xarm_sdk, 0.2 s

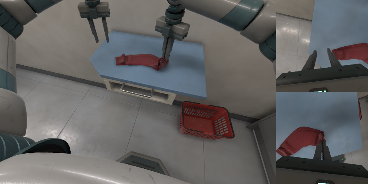R 635 10 875, -2 -1 -100, -47 -88 2, 5. L 671 363 896, -1 0 -100, 32 -95 0, 46. Base. Camera 127 20 1249, 57 15 -81, 25 -97 0
right.set_servo_cartesian([635.2, 9.8, 874.9, 179.0, 0.6, -27.8])
right.set_gripper_position(34)
left.set_servo_cartesian([670.6, 363.3, 896.1, -180.0, 0.3, 18.6])
left.set_gripper_position(308)
base.move(0.0, 0.0, 0.0)

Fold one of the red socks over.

right.set_servo_cartesian([657.5, 56.8, 877.3, 179.5, 0.0, -22.2])
right.set_gripper_position(0)
left.set_servo_cartesian([670.7, 363.2, 895.6, -180.0, 0.3, 18.6])
base.move(0.1, -0.1, 0.0)
